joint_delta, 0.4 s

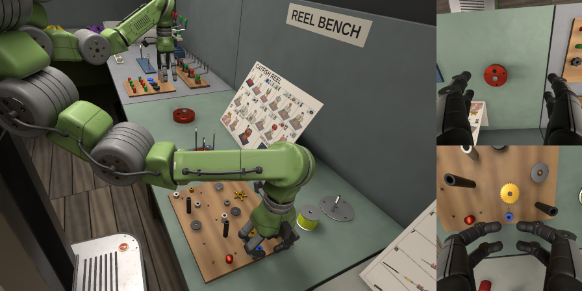R joints 27 15 30 56 136 126 110, 525 -417 49, 0 1 -100, 100 0 0, 22, tips 18 -19 131, 18 19 131, -18 19 131, -18 -19 131. L joints 26 -19 86 51 110 160 -5, 444 372 199, 0 0 -100, -1 100 0, 126, tips 18 74 147, 18 -74 147, -18 -74 147, -18 74 147. Torso joints 771. Base. Camera 273 -710 588, 30 76 -57, 94 -33 6

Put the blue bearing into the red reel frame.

R497519444486541421548499t500500500i500500500m500500500r500500501 B500500500
